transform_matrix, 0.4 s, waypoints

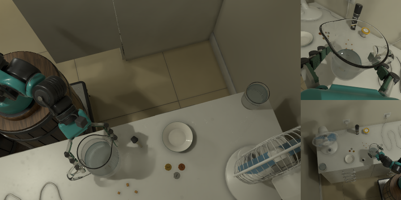R 520 -423 136, 33 -79 -51, -91 -40 4, 116. Camera 644 -606 1106, 7 32 -95, 96 -27 -2
matrix: 0.240 -0.914 0.328 0.520 -0.455 -0.404 -0.793 -0.423 0.858 0.041 -0.513 0.136; gripper: 0.116

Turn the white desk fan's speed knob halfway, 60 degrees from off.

matrix: 0.238 -0.914 0.329 0.512 -0.457 -0.404 -0.793 -0.406 0.857 0.038 -0.513 0.147
